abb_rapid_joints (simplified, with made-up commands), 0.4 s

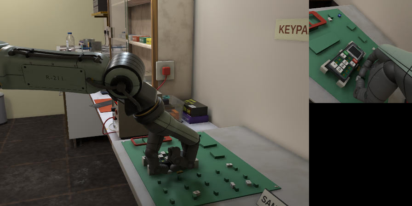R joints 8 -10 96 18 -57 -34, 477 15 12, -6 -2 -100, 93 36 -7, 0, tips 22 42 128, 25 69 131, 8 52 80, -13 49 71. Torso joints 826. Base. Camera 397 -592 342, 7 96 -26, 100 -8 -1
MoveAbsJ [7.7,-9.6,95.6,18.1,-57.4,-34.5], v10, fine, tool0;
g_MoveTo 0.0;
Set_thumb [22.0,42.3,128.2];
Set_index [24.8,68.6,130.8];
Set_middle [8.4,52.0,79.9];
Set_ring [-13.4,49.4,71.0];
Set_torso [825.9];
Set_base [0.0,0.0,0.0];

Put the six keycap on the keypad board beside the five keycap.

MoveAbsJ [7.1,-9.8,96.5,16.8,-57.8,-33.0], v20, fine, tool0;
Set_thumb [22.3,45.1,126.6];
Set_index [25.4,65.1,128.8];
Set_middle [8.4,53.0,78.1];
Set_ring [-13.3,49.9,69.9];
